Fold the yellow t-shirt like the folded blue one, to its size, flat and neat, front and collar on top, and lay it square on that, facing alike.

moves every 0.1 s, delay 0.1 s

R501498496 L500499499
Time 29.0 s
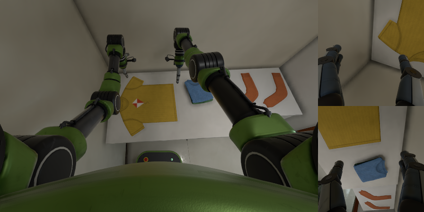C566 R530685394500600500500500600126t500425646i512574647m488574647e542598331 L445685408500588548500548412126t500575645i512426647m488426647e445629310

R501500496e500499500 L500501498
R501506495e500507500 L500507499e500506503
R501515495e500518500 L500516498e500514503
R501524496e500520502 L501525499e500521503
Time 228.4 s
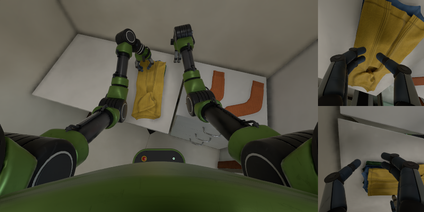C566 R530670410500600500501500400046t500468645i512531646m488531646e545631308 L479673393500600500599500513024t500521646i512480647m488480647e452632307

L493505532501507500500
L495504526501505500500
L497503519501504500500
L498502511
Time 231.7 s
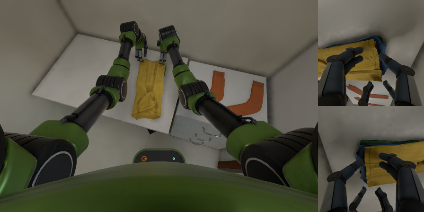C566 R507677411490599492494492401036t500473646i512526647m488526647e536623314 L475677415506599488541508591035t500527645i512475647m488474646e455619319

R499510499 L500510498
R500512499 L500511498500499500500
R500513499 L500513498
R501513499 L500513499
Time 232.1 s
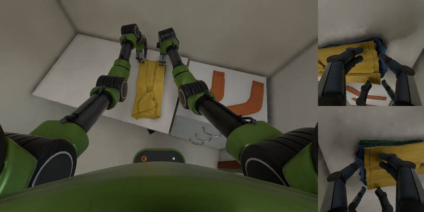C566 R506681411489599492494491401036t500473646i512526647m488526647e536623314 L475681415506599488538509592035t500527645i512475647m488474646e455619319

R501512499 L500512499
R501510498 L500510498
R500506498 L500506498
R500504498
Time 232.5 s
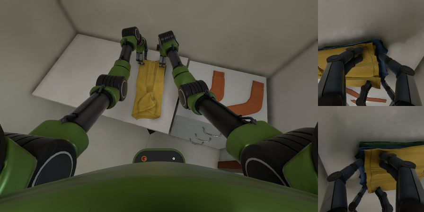C566 R507684411489599492494492401036t500473645i512526647m488526647e536622314 L475684415506599488538508592035t500527645i512475647m488474646e455619320

hold
L500501499i500499500
hold
Rt500499500
Rt500502500i500497500m500497500
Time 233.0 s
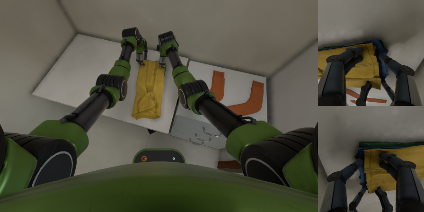C566 R506685411490599492494492401036t500473645i512526647m488526647e536622315 L475685416506599488538508592035t500527645i512475646m488474646e455618320

R501501497t500506499i500495499m500494499 L500500498t500495499i500503500m500503500
R501501496t500513496i500490497m500490497 L499499497t500490497i500507498m500507498
R500501495t500518494i500486496m500486496 L499499496t500486495i500511497m500511497
R500500495i500487497m500488497 L499499495t500485495i500513497m500513497
R500499495t500509497i500490498m500491498 L499498495i500511498
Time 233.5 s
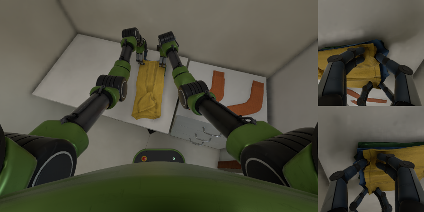C566 R507685410490599492494492401011t500488641i512517644m488515644e536623314 L475685415506599488538509592016t500515642i512482644m488482644e455620319

R500499495t500506499i500492499m500493499 L499498495t500493498i500509498m500508498
R500499495t500505499i500493499m500494499 L499498495t500494499i500508499m500506499
R500499495t500505499i500494499m500494498 L499499495t500495499i500506499m500506499
R500499495t500506498i500494499m500493498 L499498495t500495499i500505499m500505499
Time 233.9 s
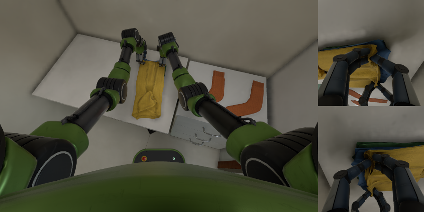C566 R506685409489599492494492401001t500492641i512510643m488510644e536625312 L475685414506599488538508592000t500506640i512491643m488491643e454621317

R500499495t500507498i500494499 L499499496t500495499i500506499m500505499
Ri500494498m500492498 L499499497t500494499m500505499
R501499496t500508497i500494498 L499498497t500494498i500506498m500506498
R501495496501500500500i500493498m500491497 L499494496501500500500t500493498i500507498m500507498
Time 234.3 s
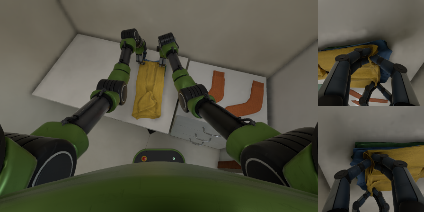C566 R506684408489599492494492401000t500492642i512509644m488510645e536626311 L474684413506599488538508592000t500506641i512492644m488492644e454622317

R500489495503500500500t500509497 L500489495503501499500t500493497i500507497
R500484494504500500500 L500483494504501498500t500492497m500508497
R500480494506500500500t500509497i500492497m500492497 L500480493505501498500i500508497
R500480493505500500500t500509496m500492497 L499479493505501498500
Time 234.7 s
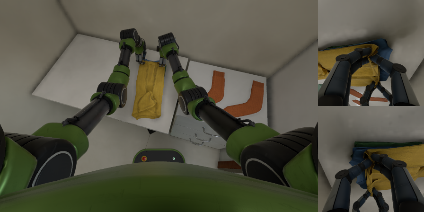C566 R506681406489599495494495400000t500494642i512508645m488508644e537629308 L474681412507599491539505592000t500505641i512493644m488492644e453626313

R499481494505500500500m500491497 L499481494505501498500
R500486496t500509496i500491497 L500487495m500509497
R500492497 L500492497t500491496
Rm500491496
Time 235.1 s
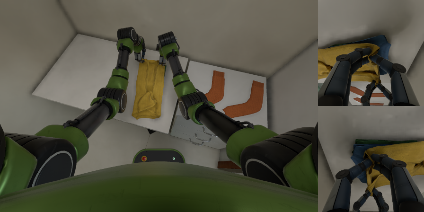C566 R506676405489599500494499400000t500494642i512508645m488507645e537631306 L474676411509599496540500592000t500505642i512493645m488492645e453629311

Rt500510495i500491496 Li500509496
L500499499
Lm500509496
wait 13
R500495497501500500500 L500495496
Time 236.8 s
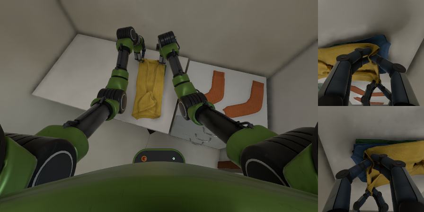C566 R506676405490599500494500400000t500494642i512507645m488507645e537631305 L474675410509599496540500592000t500505642i512493645m488492645e453629310

R500491494 L500491494501500500500
R499485490502500500500 L499485490
R499480486502500500500 L499480486502500499500
R499475482503500500500 L499474481502501499500
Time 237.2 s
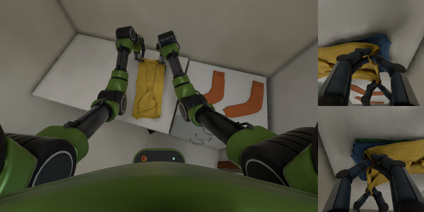C566 R506672403490599502494501400000t500494642i512507645m488507645e537633303 L474672408510600497540499592000t500505642i512493645m488492645e453631308

R499472478503500500500 L498471476503501498500
R498471474503500500500 L498470473503501498500
R498471472503500500500 L497471471503500498500
R497472470503499500500 L497471469503500499500
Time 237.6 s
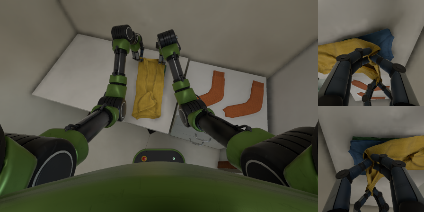C566 R505663396489599506494505400000t500494642i512507645m488507645e538637298 L473663400512599501540494591000t500505642i512493645m488493645e451636302

R497473468503499499500 L497472468503500499500
R497474467504499499500 L497474465503501499500
R497477465 L497476464503501499500
R497480464503500500500 L497479463503501498500
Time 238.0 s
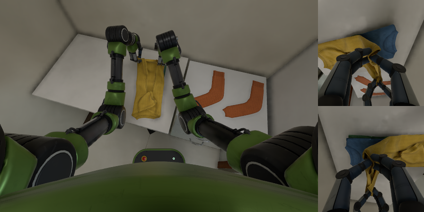C566 R504656387490599510495509401000t500494642i512507645m488507645e538640293 L472655392513599505541491591000t500505642i512493645m488493645e451640297

R497484463503500500500 L497483462
R497488461503500500500 L497488460502500498500
R497491460503500500500 L497491459503500499500
R497493459504500500500 L496493458503500499500
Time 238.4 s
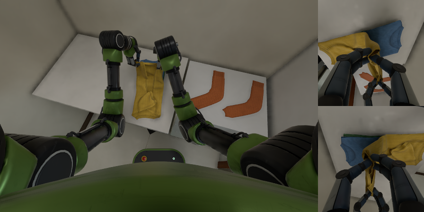C566 R503651374490599514495513401000t500494642i512507645m488507645e538646284 L471650378515599508541486590000t500505642i512493645m488493645e449646287

R496495459504499500500 L496494457503501499500
R497497459 L496496457503501498500
R496500459503499500500 L496499458503501498500
R497504459503500500500 L496503458503500498500
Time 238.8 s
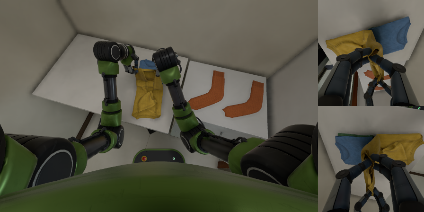C566 R502650362490598518496518402000t500494642i512507645m488507645e541650274 L469648365517598512541482589000t500505642i512493645m488493645e448651275

R496507459503500500500 L496507458503500499500
R497510460503500499500 L496511458503500499500
R497514461503499499500 L496515460503501499500
R497517464504499500500 L497518463503501498500
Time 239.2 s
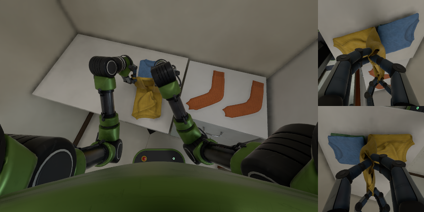C566 R494651351490597521496521402000t500494642i512507645m488507645e539651265 L462650354518597516540478589000t500505642i512493645m488493645e441652262

R497520468504499500500 L497521467
R498525471504500500500 L498525470503500498500
R498529473503500500500 L498530473503500499500
R498533475503500500500 L498533474503500499500
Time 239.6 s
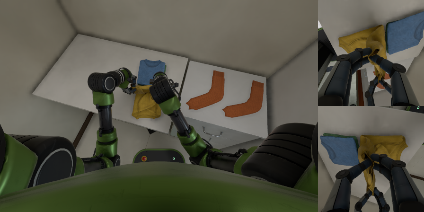C566 R493658342490596526497525403000t500494642i512507645m488507645e546653254 L461657345520596519540474588000t500505642i512493645m488493645e440654246

R498534475503499500500 L498535475503500499500
R498534476504499500500 L497535475503500498500
R499533476504499500500 L497535475504500498500
R498533476504500500500 L498534475504501498500
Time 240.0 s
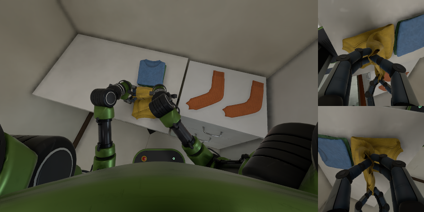C566 R493669335490595529498529404000t500494642i512507645m488507645e554653245 L460669337522595522540471587000t500505642i512493645m488493645e440652229

R498533476504500500500 L498534475504501499500
R498530478 L498531478503500499500
R499526482503499500500 L498527481503500499500
R499520486 L498521485
